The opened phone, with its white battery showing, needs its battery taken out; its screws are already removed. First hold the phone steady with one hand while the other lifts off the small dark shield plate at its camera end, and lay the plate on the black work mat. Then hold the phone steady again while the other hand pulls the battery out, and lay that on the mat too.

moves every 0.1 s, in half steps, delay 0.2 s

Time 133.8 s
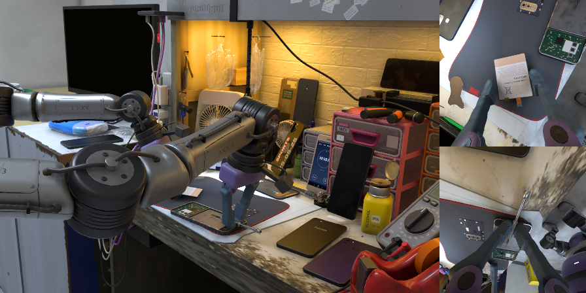C516 R508599454484597516431500428006e465558385 L479600499547588494488500401063e373552499

hold
hold
hold
hold
hold
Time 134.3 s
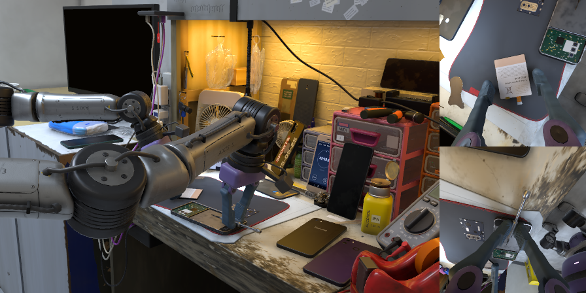C516 R508599454484597516431501428006e465558385 L479600499547588494488500401074e373552499

hold
hold
hold
R500500497 L500486500
R499490498 L499470498
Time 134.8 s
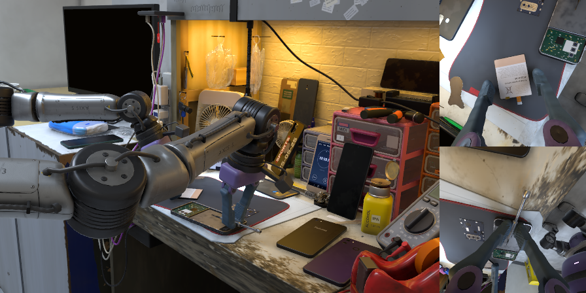C516 R508599454484597516431501428006e465558385 L479600499547588494488500401074e373552499

R500472503 L490458497
R500460513503500498500 L476454496
R499470544508498488500 L453454492
R500486577514498479500 L433456490
R499496595518498475500 L424458489
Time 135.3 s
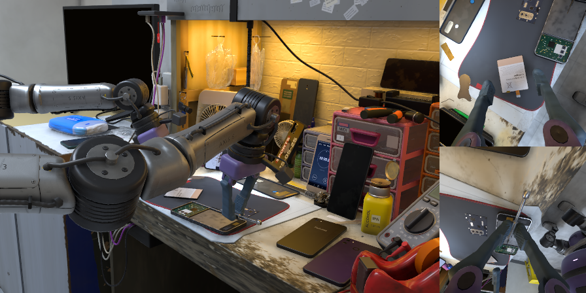C516 R508595454484597516431500428006e465555386 L477593499547588494488500401074e370549503

R500500597520498474500 L423456487
R500502600520500474500 L425454486
R501500601520500474500 L425456486
R500500600522498473500 L423456487
R500502597522498473500 L423454487
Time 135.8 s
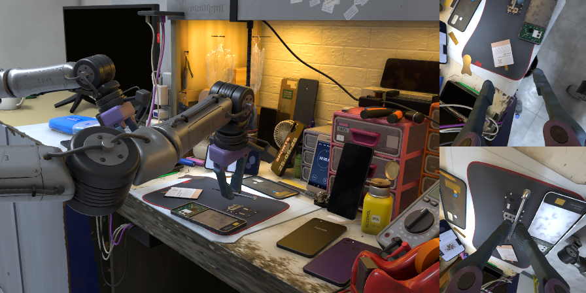C516 R508593476503595530434524429006e460554397 L458580495548588495488500401074e354544520

R500510587517500476500 L425456486
R499516570512500480500 L430460486
R500524541508500488500 L457474491
R501530514
R504528502502500499500
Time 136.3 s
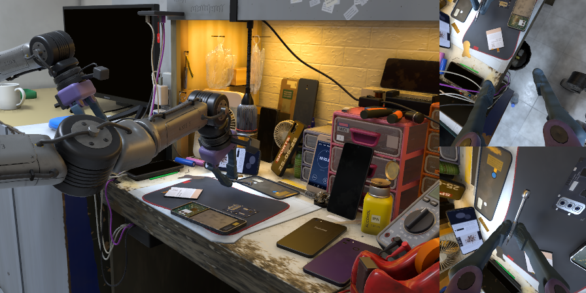C516 R507595503525585546444551435006e450553411 L436567491548588495488500401074e340539528

R502516499
L500500500
R500502500
hold
hold
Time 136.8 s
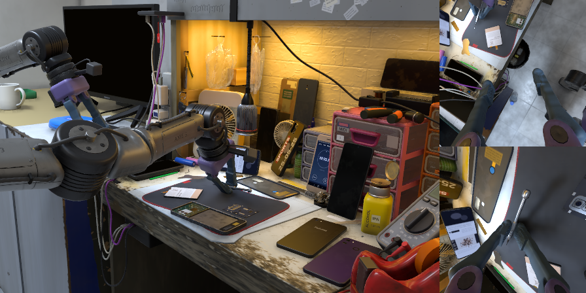C516 R508600505526584548445554436006e449556412 L434566491547588494488500401074e339539529

L500500500
hold
hold
R499500498
hold
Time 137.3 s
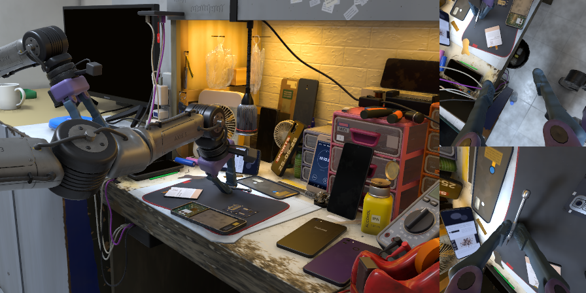C516 R507600505526584548445554436006e449556412 L434566491547588494488500401074e339539529

hold
hold
R500500500500500500510
R500498500500500500507
hold
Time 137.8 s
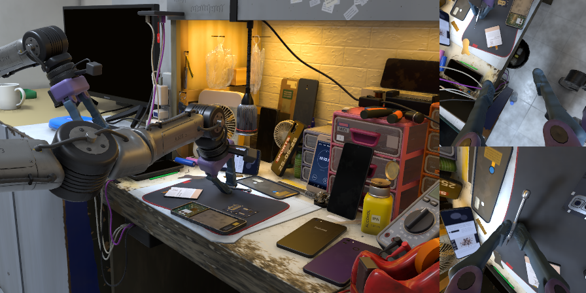C516 R507600505526584548445554436006e449556411 L434566491547588494488500401074e339539529

R500500500
hold
hold
hold
hold
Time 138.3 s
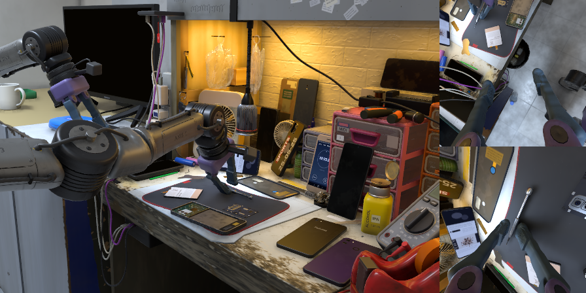C516 R507599505526584548445554436013e449556411 L434566491547588494488500401074e339539529

R496486495
R492470486
R491462479e533502458
R492462471e535500451
R494462451
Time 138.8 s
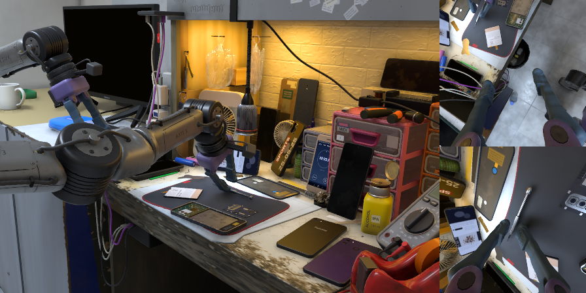C516 R506596504526584547445554436013e452557408 L434566491547588494488500401074e339539529

R494466428
R494468418
R495468417
R495468417
R497466416
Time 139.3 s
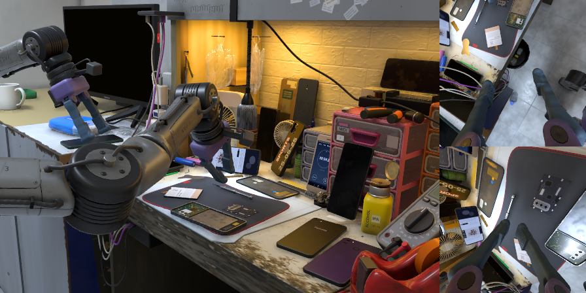C516 R504586488527584548446554436013e464559389 L434566491547588494488500401074e339539529

R497468416
R497468416
R497466416
R497466416
R495468414
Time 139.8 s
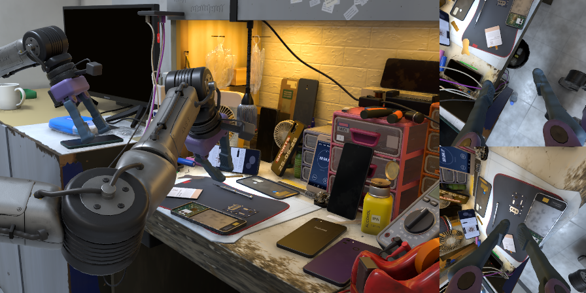C516 R503577465527584548446554436013e469561366 L434566491547588494488500401074e339539529

R497468416
R497466416
R497468423
R498480453e495488458
R500494484e498490481
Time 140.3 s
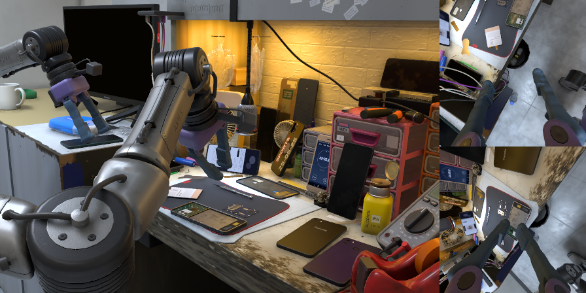C516 R502568441527584548446554436013e470559346 L434566491547588494488500401074e339539529

Re500494497
R501500502
hold
hold
hold
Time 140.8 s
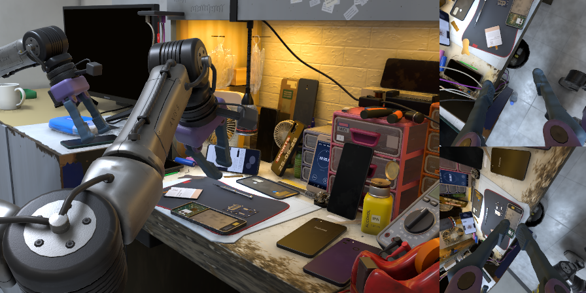C516 R502566435526584548445554436013e469556340 L434566491547588494488500401074e339539529

R501498502
hold
hold
hold
hold
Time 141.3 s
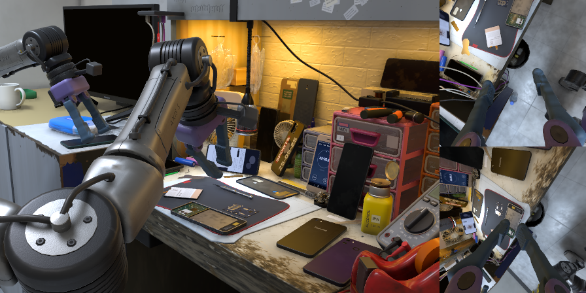C516 R502566435526584548445554436013e469556340 L434566491547588494488500401074e339539529

hold
hold
hold
hold
hold
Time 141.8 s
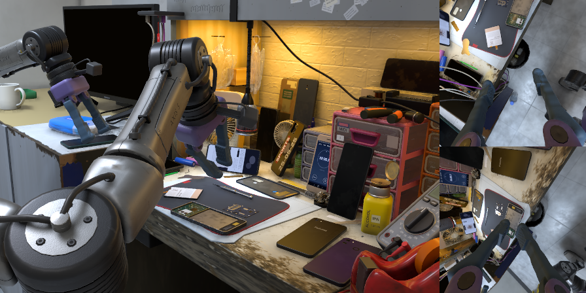C516 R502566435526584548445554436013e469556340 L434566491547588494488500401074e339539529

hold
hold
hold
hold
hold
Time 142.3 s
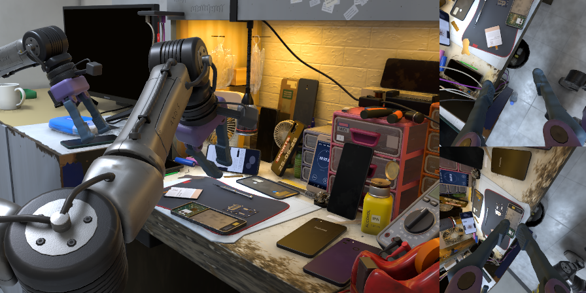C516 R502566435526584548445554436013e469556340 L434566491547588494488500401074e339539529

hold
hold
hold
hold
hold
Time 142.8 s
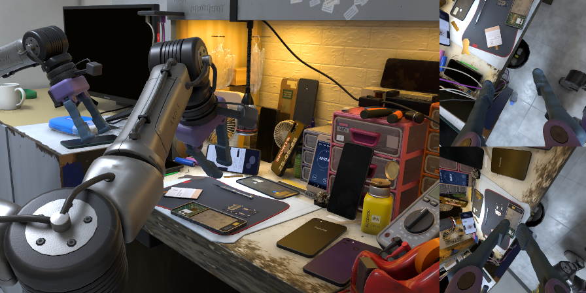C516 R502566435526584548445554436013e469556340 L434566491547588494488500401074e339539529

done
